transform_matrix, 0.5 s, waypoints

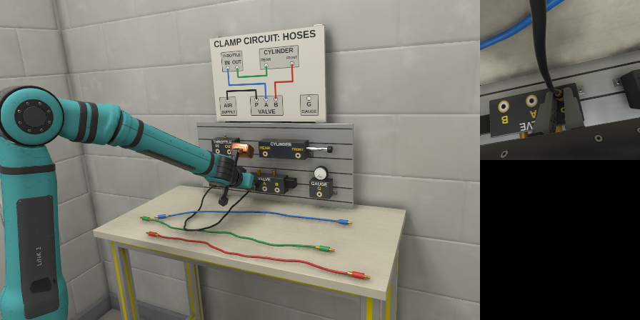R 805 49 68, 80 26 -54, -31 95 0, 12. Camera -77 -859 500, 66 71 -25, 72 -69 -7
matrix: -0.514 -0.308 0.801 0.805 -0.169 0.951 0.257 0.049 -0.841 -0.003 -0.541 0.068; gripper: 0.012

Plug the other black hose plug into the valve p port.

matrix: -0.509 -0.308 0.804 0.802 -0.168 0.951 0.259 0.048 -0.845 -0.003 -0.535 0.069; gripper: 0.024
